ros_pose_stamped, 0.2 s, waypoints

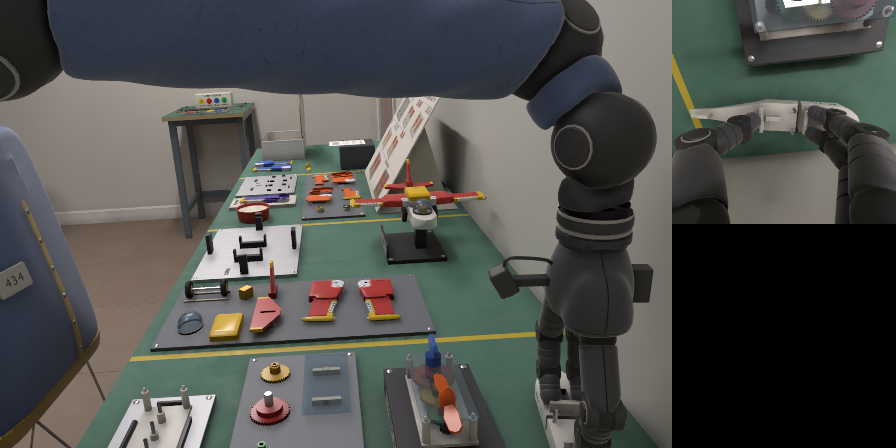R 918 -393 42, 0 1 -100, 10 99 1, 58, tips 0 -41 176, 15 39 178, -15 39 178. Base. Camera 728 -858 398, -6 95 -32, 100 4 -6
pose: {position: {x: 0.9180, y: -0.3925, z: 0.0419}, orientation: {x: 0.051, y: 0.999, z: 0.006, w: 0.000}}
gripper: {position: 0.0585}
thumb: {thumb_x: 0.0000, thumb_y: -0.0415, thumb_z: 0.1759}
index: {index_x: 0.0152, index_y: 0.0395, index_z: 0.1776}
middle: {middle_x: -0.0152, middle_y: 0.0395, middle_z: 0.1777}
base: {forward: 0.0000, left: 0.0000, turn_left: 0.000}

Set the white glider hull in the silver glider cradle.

pose: {position: {x: 0.9161, y: -0.3907, z: 0.0586}, orientation: {x: 0.047, y: 0.999, z: 0.006, w: 0.000}}
gripper: {position: 0.0437}
thumb: {thumb_x: 0.0000, thumb_y: -0.0200, thumb_z: 0.1710}
index: {index_x: 0.0152, index_y: 0.0222, index_z: 0.1746}
middle: {middle_x: -0.0152, middle_y: 0.0221, middle_z: 0.1746}
base: {forward: 0.0000, left: -0.0001, turn_left: 0.000}
